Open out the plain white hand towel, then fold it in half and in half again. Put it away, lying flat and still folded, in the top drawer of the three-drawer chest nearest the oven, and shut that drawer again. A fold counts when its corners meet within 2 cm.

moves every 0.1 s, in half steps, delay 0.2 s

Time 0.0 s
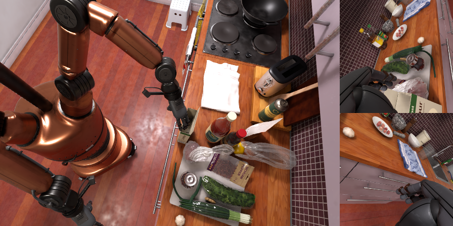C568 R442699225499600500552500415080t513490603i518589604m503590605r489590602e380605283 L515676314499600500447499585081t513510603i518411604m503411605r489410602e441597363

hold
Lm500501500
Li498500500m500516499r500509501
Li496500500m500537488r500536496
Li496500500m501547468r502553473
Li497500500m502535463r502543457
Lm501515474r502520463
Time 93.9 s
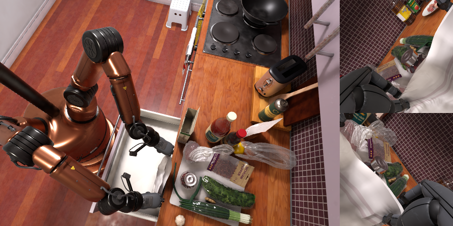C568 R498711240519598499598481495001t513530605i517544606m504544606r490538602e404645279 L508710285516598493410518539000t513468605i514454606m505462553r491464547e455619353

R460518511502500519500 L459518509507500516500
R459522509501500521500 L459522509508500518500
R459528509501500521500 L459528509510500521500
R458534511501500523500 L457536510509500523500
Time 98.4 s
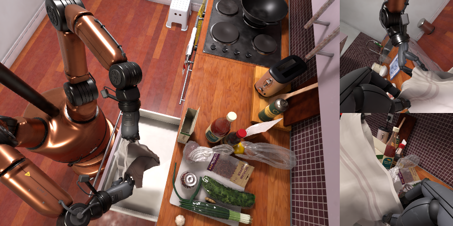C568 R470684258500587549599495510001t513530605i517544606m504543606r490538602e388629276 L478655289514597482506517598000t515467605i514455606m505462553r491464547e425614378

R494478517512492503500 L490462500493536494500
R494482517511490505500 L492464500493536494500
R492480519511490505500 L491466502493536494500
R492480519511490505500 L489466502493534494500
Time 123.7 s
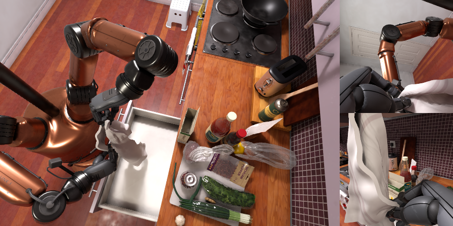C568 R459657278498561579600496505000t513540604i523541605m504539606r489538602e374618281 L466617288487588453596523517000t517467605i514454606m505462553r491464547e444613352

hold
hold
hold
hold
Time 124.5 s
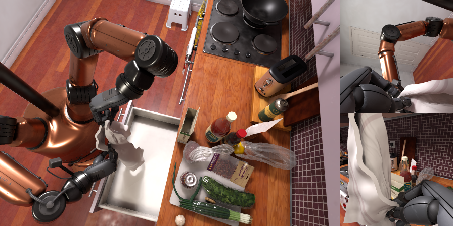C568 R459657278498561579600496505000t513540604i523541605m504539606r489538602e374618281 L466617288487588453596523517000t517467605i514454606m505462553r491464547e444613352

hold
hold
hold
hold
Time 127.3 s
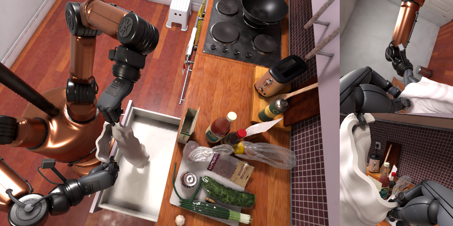C568 R465647266514577562599485496000t513540604i523541605m504539606r489538602e373617282 L472616289504590457553534578000t516467605i514454606m505462553r491464547e438616375

R508480483489506495500 L510498500504464509500
R510482484487506495500 L510498500504464509500
R510482484487506493500 L510500500503464507500
R512480484488506491500 L512500501497464503500
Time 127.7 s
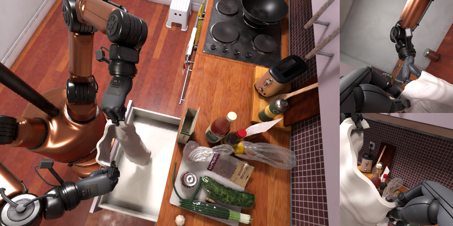C568 R466644262520581556598481493000t513540604i523541605m504539606r489538602e373617282 L474616289508592461530535589000t515467605i514454606m505462553r491464547e435616379

R512478482486506489500 L515502499492464500500
R514476483484506488500 L515502499488464499500
R514476485485508486500 L515504499488466497500
R514476485485508486500 L516504500488466497500
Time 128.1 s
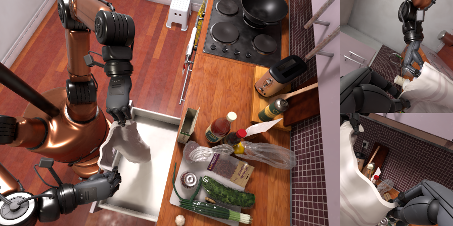C568 R469640258527584546596475491000t513540604i523541605m504539606r489538602e373617283 L477616289514592464504536593000t514467605i514454606m505462553r491464547e430616382

R514474485485506486500 L517504498488464497500
R516474485485506486500 L517506496488464497500
R516476485484506488500 L517506496488464497500
R515476487484506488500 L517506498488466499500
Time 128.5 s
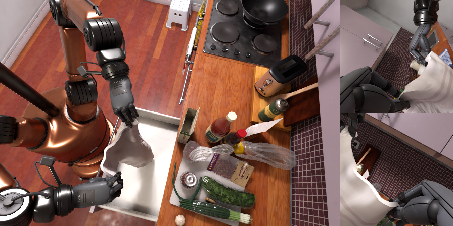C568 R473634254537586535593464490000t513540604i523541605m504539606r489538602e372617283 L481617289526589461480544588000t513467605i514454606m505462553r491464547e422616385

R515474487485508486500 L517506498488466499500
R516474485485508486500 L517506496488464497500
R516476485485506486500 L517504496488464497500
R516478483485506486500 L517504496488464497500
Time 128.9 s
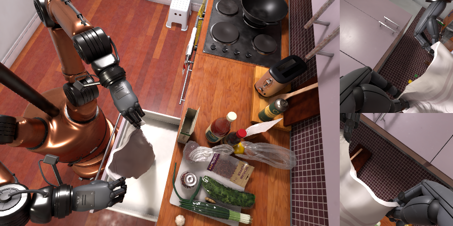C568 R477628250548585521588453491000t513540604i523541605m504539606r489538602e373617284 L486619288538584462456552573000t513467605i514454606m505462553r491464547e412615382

R516476485485508486500 L519506496488464497500
R517478488484508488500 L519508496488464497500
R519480488484506488500 L520508494488464497500
R522486487487506487500 L522506493488468499500
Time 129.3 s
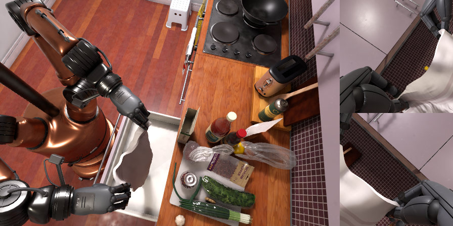C568 R480624247556582510583445492000t513540604i523541605m504539606r489538602e373617285 L490620288548581467442558557000t512467605i514454606m505462553r491464547e399612370

R524490487489506487500 L526508494490472500500
R525494489 L530508497495482497500
R527496490497500495500 L530508497497494497500
R530500493 L530508495499500498500
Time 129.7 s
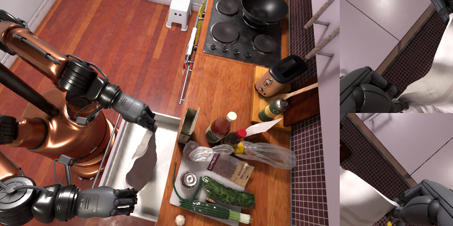C568 R486620243564577497576436495000t513540604i523541605m504539606r489538602e375618285 L496621286558577474430564533000t511467605i514454606m505462553r491464547e388611351

R530504493501500496500 L530508495499500498500
R528506492 L530506495499500498500
R527506492499500498500 L528506492499500496500
R528506494499500498500 L528506492
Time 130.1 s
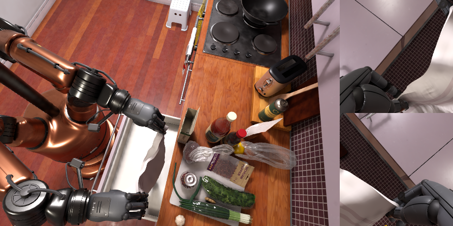C568 R492620241566575496575434496000t513540604i523541605m504539606r489538602e382622282 L503623285560576474431566530000t511467605i514454606m505462553r491464547e391610345

R528508494501500496500 L528508494499500498500
R524506493 L524506495
R517504496500500498500 L517504496499500498500
R509502498 L509502498
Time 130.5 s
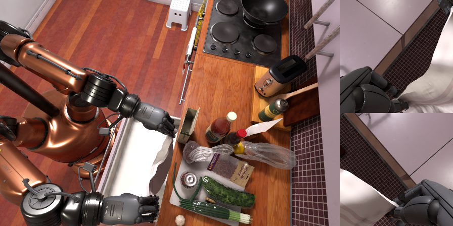C568 R498621240568574496573432496000t513541604i523541605m504539606r489538602e388627280 L509625284562574474432567529000t511467605i514454606m505462553r491464547e396610341

L502500500
hold
hold
hold
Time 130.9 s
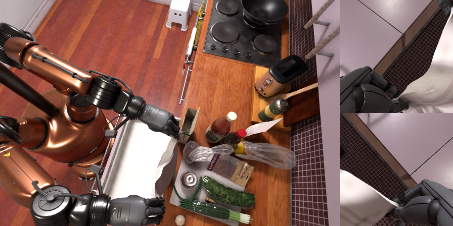C568 R501622239568573496573432496000t513541604i523541605m504539606r489538602e390630278 L511626283563573473433568529000t511467605i514454606m505462553r491464547e398609339

hold
hold
R500496500
hold
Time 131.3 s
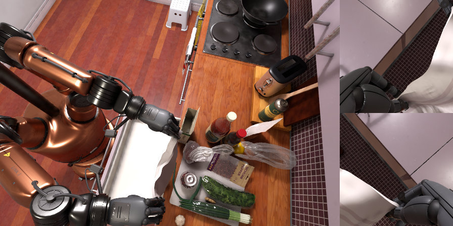C568 R501622239568573496573432496000t513541604i523541605m504539606r489538602e390630278 L511626283563573473433568529000t511467605i514454606m505462553r491464547e398609339

hold
hold
R498500501
hold
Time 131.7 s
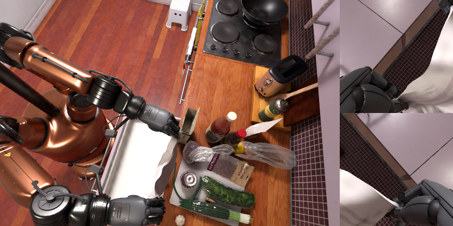C568 R501622239568573496573432496000t513541604i523541605m504539606r489538602e391630278 L511626283563573473433568529000t511467605i514454606m505462553r491464547e398609339

hold
hold
hold
hold
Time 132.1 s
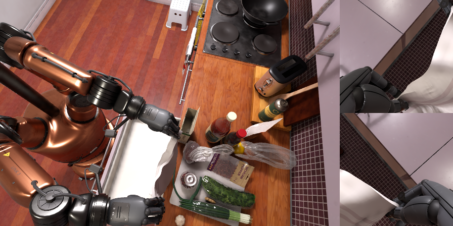C568 R501622239568573496573432496000t513541604i523541605m504539606r489538602e390630278 L511626283563573473433568529000t511467605i514454606m505462553r491464547e398609339

hold
hold
hold
hold
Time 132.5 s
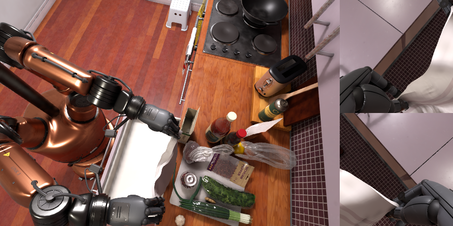C568 R501622239568573496573432496000t513541604i523541605m504539606r489538602e390630278 L511626283563573473433568529000t511467605i514454606m505462553r491464547e398609339

hold
hold
hold
hold
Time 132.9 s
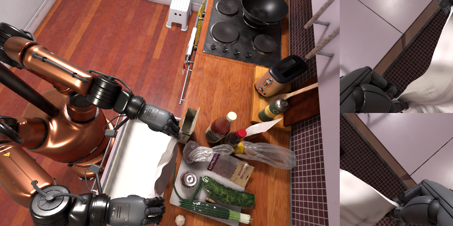C568 R501622239568573496573432496000t513541604i523541605m504539606r489538602e390630278 L511626283563573473433568529000t511467605i514454606m505462553r491464547e398609339

hold
hold
hold
hold
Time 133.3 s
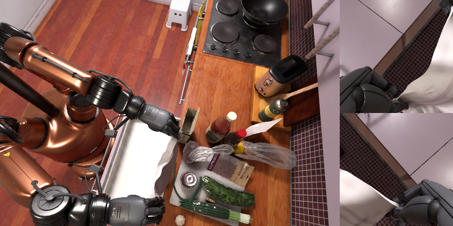C568 R501622239568573496573432496000t513541604i523541605m504539606r489538602e390630278 L511626283563573473433568529000t511467605i514454606m505462553r491464547e398609339

hold
hold
hold
hold
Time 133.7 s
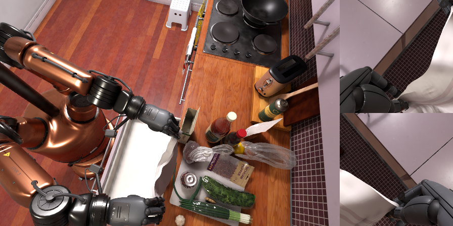C568 R501622239568573496573432496000t513541604i523541605m504539606r489538602e390630278 L511626283563573473433568529000t511467605i514454606m505462553r491464547e398609339

hold
hold
hold
hold
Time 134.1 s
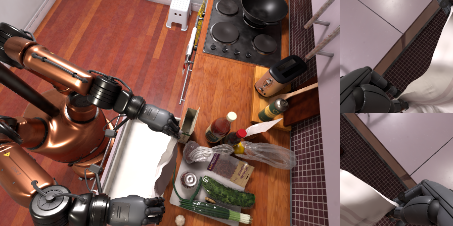C568 R501622239568573496573432496000t513541604i523541605m504539606r489538602e390630278 L511626283563573473433568529000t511467605i514454606m505462553r491464547e398609339

hold
hold
hold
hold
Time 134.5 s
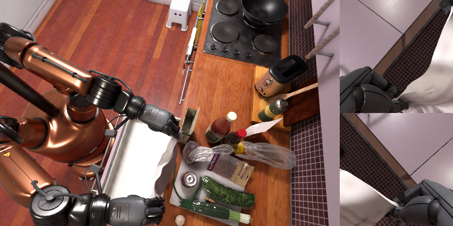C568 R501622239568573496573432496000t513541604i523541605m504539606r489538602e390630278 L511626283563573473433568529000t511467605i514454606m505462553r491464547e398609339

hold
hold
hold
hold
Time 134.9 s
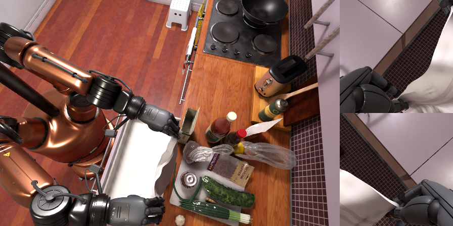C568 R501622239568573496573432496000t513541604i523541605m504539606r489538602e390630278 L511626283563573473433568529000t511467605i514454606m505462553r491464547e398609339

hold
hold
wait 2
R493504503500500502500 L493504503501500502500
R487512503501500506500 L487510503503500507500
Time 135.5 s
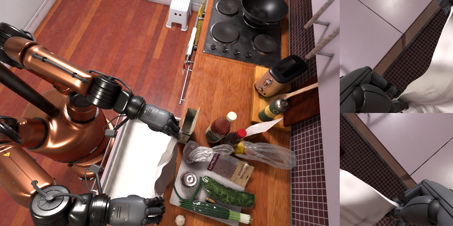C568 R501622239568573496573432496000t513541604i523541605m504539606r489538602e390630278 L511626283563573473433568529000t511467605i514454606m505462553r491464547e398609339

R480516506500500510500 L478516505504500509500
R474518506499500512500 L474520506506500512500
R469520509501500515500 L470520507506500512500
R465518510502500517500 L465518508505500513500
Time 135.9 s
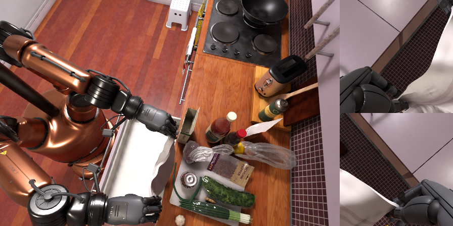C568 R498624240565576496576435496000t513541604i523541605m504539606r489538602e388628280 L509628284559576475430565530000t511467605i514454606m505462553r491464547e397609341

R458516511502500519500 L458516511508500518500
R454514512501500523500 L452514512510500521500
R452514512501500523500 L452512512510500521500
R452516512501500523500 L452516512509500523500
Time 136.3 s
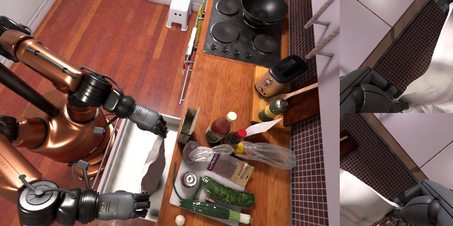C568 R490629242556583497583444495000t513540604i523541605m504539606r489538602e383623284 L501633285551584479423555533000t511467605i514455606m505462553r491464547e394610347

R452526512502500527500 L452524512511500525500
R452534512501500531500 L452532512512500527500e506500528
R454538512501500533500 L457540510514500530500e511498523
R456544512500500535500 L457544510513500532500
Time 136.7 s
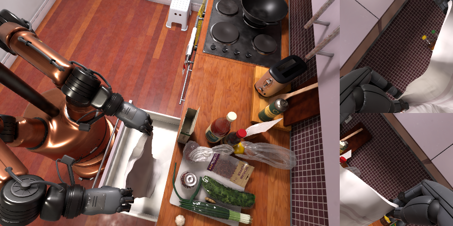C568 R481632244542591498591458495000t513540604i523541605m504539606r489538602e379619288 L491636288538591484416541536000t511468605i514455606m505462553r491464547e392610353

R458546511502500535500 L457546509513500532500
R458546511503500533500e501500504 L457546509514500530500
R459548509501500533500 L459548509514500530500
R459550509501500533500 L459550509513500532500
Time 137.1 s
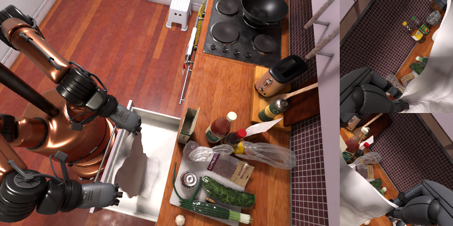C568 R469643247515599499599485494000t513540604i523541605m504539606r489538602e378618291 L479647291514599494409515539000t511468605i514455606m505462553r491464547e394610357

R460556511503498531500e517506522 L461556509512500529500
R460562511503500530500 L461562509512500527500
R463564510502500529500 L461564509513500525500
R463566508502500529500e521512525 L463564508511500525500
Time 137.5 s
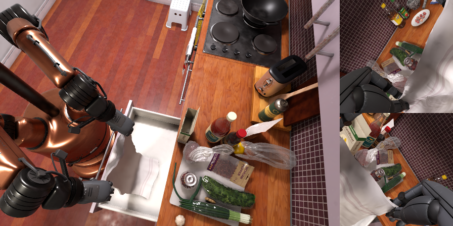C568 R460652249494600500600506494000t513540604i523541605m504539606r489538602e380618294 L471656293494600503408493540000t511468605i514456606m505462553r491464547e397609358

R465566508502500529500e525516526 L466566506510500527500
R469566509500500527500 L469566509510500527500
R472570508501500523500 L472568508509500523500
R476572507502498519500 L476572505509500516500
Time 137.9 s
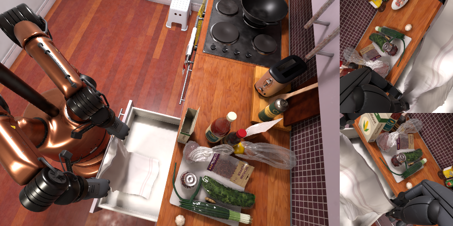C568 R450668251470595502595530494000t513540604i523541605m504539606r489538602e384621299 L461672295472595512413470538000t511469605i514456606m505462553r491464547e402609357

R483574504501498515500 L483574502506500512500
R489576502500500508500 L489576502503500507500
R493576503501500506500 L493576503501500504500e536498479
R493576503 L493576503501500504500
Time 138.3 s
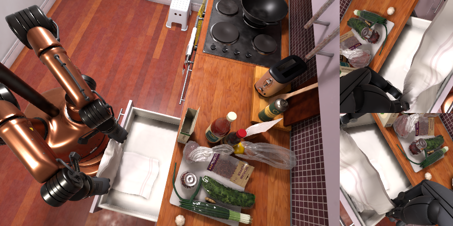C568 R445682253457590503590543495000t513540604i523541605m504539606r489538602e388623302 L455686296460590518417457536000t511469605i514456606m505462553r491464547e410608355

R494576501499500504500 L496576501503500505500
R496574501499500506500 L496576501503500505500
R496566501 L496566501501500504500t503478491
R496556501501500504500 L496554501
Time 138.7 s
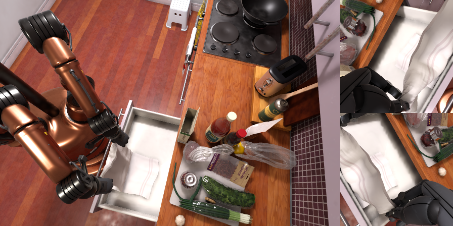C568 R443701253453588503588547495000t513540604i523541605m504539606r489538602e392627303 L453705297456588520419452535000t511469605i514456606m505462553r491464547e420608351

R494550501e514514491 L494548501501500502500e520504457
R496548501500500502500e512514491 L496548501501500504500e498504438
R496542501500502502500 L496546499501500504500e497506440
R498526501 L498528500
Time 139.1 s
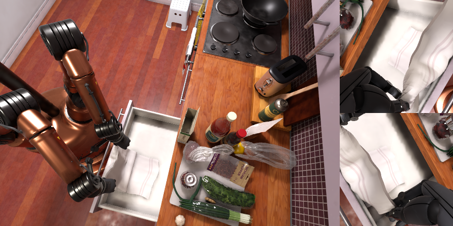C568 R442714253450587503586550496000t513540604i523541605m504539606r489538602e397631302 L452718297454586520421450534000t511469605i514456606m505462553r491464547e430609345

L500508502
hold
hold
hold
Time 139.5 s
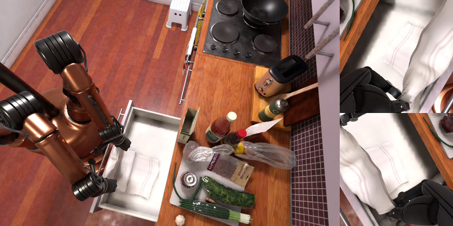C568 R441720253449586503586551495000t513540604i523541605m504539606r489538602e398633301 L452724297452585521422448534000t511469605i514456606m505462553r491464547e430610337

hold
hold
R503480503 L503480503493500503500
R507464506500500498500 L509462506488502506500
R508460508 L508462510488502507500e509498566
